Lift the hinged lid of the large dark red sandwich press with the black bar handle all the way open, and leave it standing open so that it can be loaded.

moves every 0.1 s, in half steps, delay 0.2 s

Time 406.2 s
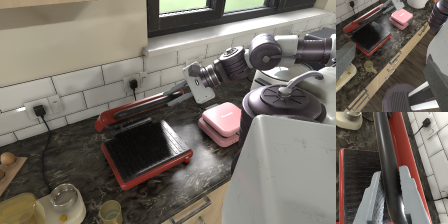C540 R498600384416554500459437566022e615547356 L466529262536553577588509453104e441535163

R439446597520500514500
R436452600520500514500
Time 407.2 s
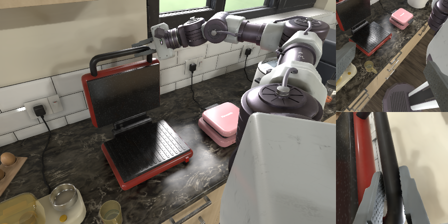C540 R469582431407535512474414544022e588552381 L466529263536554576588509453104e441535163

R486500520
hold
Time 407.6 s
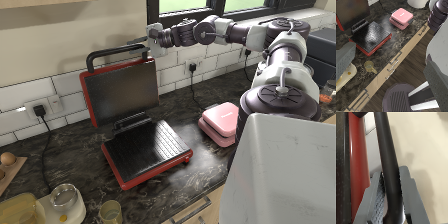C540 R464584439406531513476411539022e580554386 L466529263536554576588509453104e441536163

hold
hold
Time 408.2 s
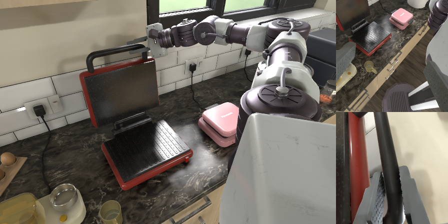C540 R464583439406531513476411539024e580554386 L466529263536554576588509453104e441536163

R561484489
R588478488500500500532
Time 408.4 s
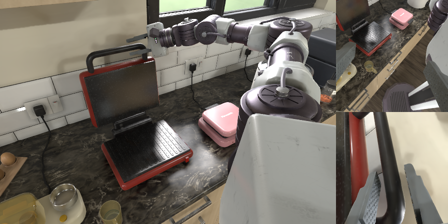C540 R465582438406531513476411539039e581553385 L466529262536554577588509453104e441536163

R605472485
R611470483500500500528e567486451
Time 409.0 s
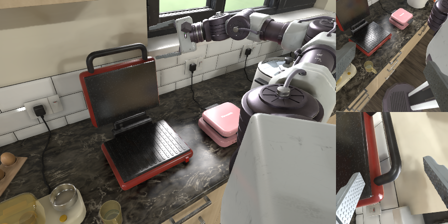C540 R491576435406531514476411539090e598550374 L467529263536554576588509453104e441535163

hold
hold
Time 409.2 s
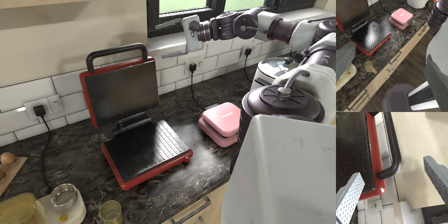C540 R495575434406531513476411538090e602549371 L467529262536554577588509453104e441536163

hold
hold
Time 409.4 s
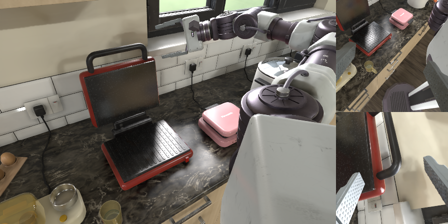C540 R495575434406531513476411539090e602549371 L466529263536554576588509453104e441535163

hold
hold
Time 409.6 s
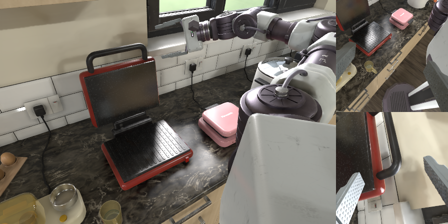C540 R495575434406531513476411539090e602549371 L466529263536554576588509453104e441535163

hold
hold
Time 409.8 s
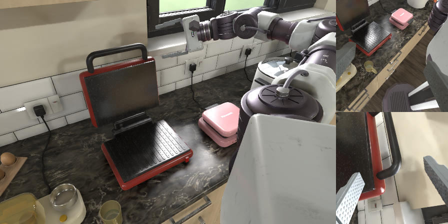C540 R495575434406531513476411539090e602549371 L466529263536554576588509453104e441535163

hold
hold
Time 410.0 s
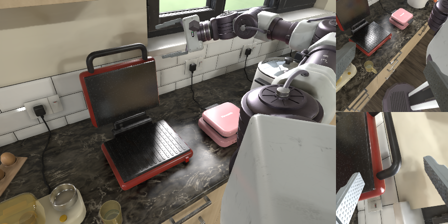C540 R495575434406531513476411539090e602549371 L466529263536554576588509453104e441535163

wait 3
R503498498
hold
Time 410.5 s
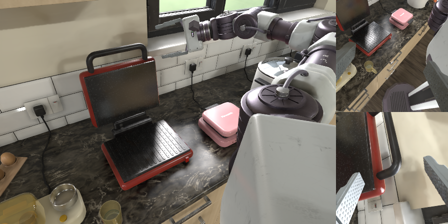C540 R495575434406531513476411539090e602549371 L466529263536554576588509453104e441535163

hold
hold
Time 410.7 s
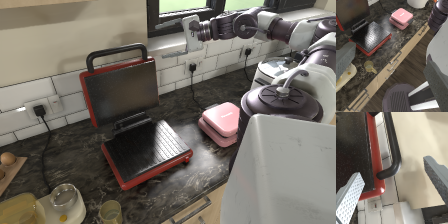C540 R495575434406531513476411539090e602549371 L466529263536554576588509453104e441535163

done
